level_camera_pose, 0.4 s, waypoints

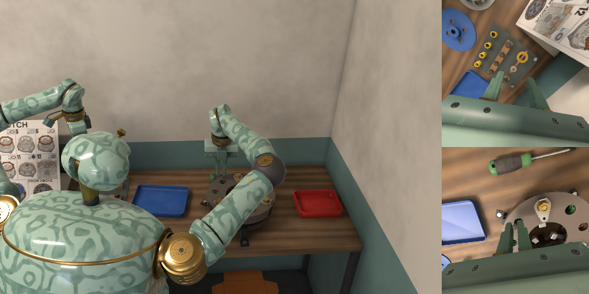R 16 857 1154, 0 100 0, 100 0 3, 10. L -460 791 1183, 0 100 1, -45 0 89, 44. Base. Camera 991, 1 55 84, 100 -2 0
R504714538500600500600500503010 L385698546500600501455500589044 B500500500

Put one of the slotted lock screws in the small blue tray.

R471715542499600500600501494007 L385698546500600501455499589044
